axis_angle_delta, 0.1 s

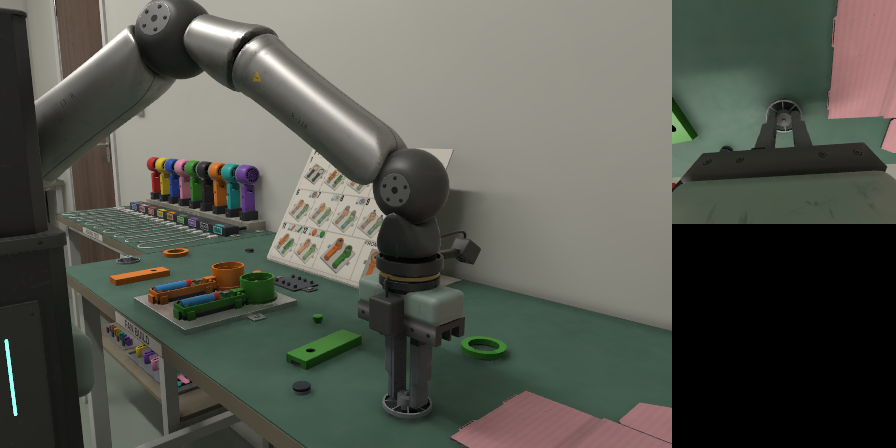R -476 -326 23, 0 0 -100, -100 0 0, 21. Base. Camera -834 82 304, 75 -64 -18, -65 -76 -1

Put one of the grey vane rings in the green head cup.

position: 1.2 -0.2 2.0; rotation: 0.88 0.43 0.20 0.1; gripper: 0.0
base: 0.0 0.0 0.0
